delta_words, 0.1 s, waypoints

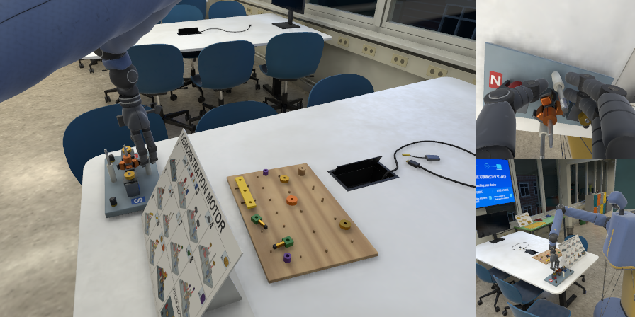R -303 563 849, 7 100 -7, 53 -9 -84, 27, tips 0 -24 176, 15 25 178, -15 25 178. Base. Camera 650, 0 56 83, 100 1 0

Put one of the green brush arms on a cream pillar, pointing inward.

R right 1 up 36 near 1 tipaway 0 close 2t500500500i500499501m500499501 B500500500
